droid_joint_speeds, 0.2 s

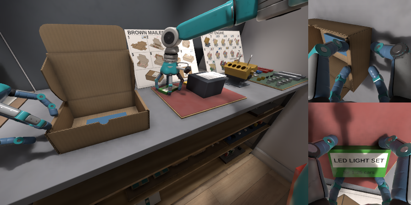R joints 67 63 -79 78 90 -71 -26, 518 -400 20, 0 0 -100, 59 81 0, 88, tips 0 -52 123, 47 0 123, 0 49 123, -49 0 123. L joints 52 32 -46 89 86 -77 -5, 453 46 70, -14 -58 -80, -55 72 -42, 51, tips 0 32 123, 32 0 123, 0 -32 123, -32 0 123. Torso joints 432. Base. Head -35 31. Camera 150 -52 247, 69 -49 -52, -58 -81 0

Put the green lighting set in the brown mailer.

[0.00, 0.00, 0.00, 0.00, 0.00, 0.00, 0.00, 0.37, 0.000, 0.013, 0.000, -0.012, 0.000, 0.000, 0.000, -0.013, 0.000, 0.014, 0.000, 0.000, 0.00, 0.00, 0.00, 0.00, 0.00, 0.00, 0.00, 0.59, 0.000, 0.000, 0.000, 0.000, 0.000, 0.000, 0.000, 0.000, 0.000, 0.000, 0.000, 0.000, 0.000, 0.000, 0.000, 0.00, 0.00, 0.00]
